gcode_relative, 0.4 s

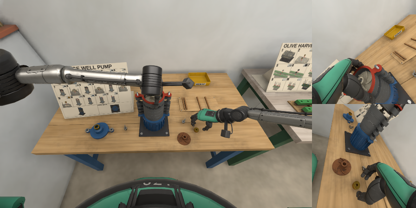R 401 -232 53, 1 0 -100, 57 82 0, 41, tips 15 19 125, 24 75 125, 6 75 125, -10 40 66, -21 40 59. L 444 0 243, 8 2 -100, -100 -1 -8, 94, tips 15 4 125, 21 -105 124, 4 -105 126, -13 -103 122, -28 -101 104. Base. Head 0 49. Camera 98 0 623, 62 0 -78, 0 -100 0

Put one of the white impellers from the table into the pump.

T1 G91 G1 X0.0 Y0.0 Z0.0 A0.0 B0.0 C0.0 S41.1
T2 G91 G1 X-0.9 Y-0.2 Z-10.4 A0.0 B0.0 C0.0 S78.3
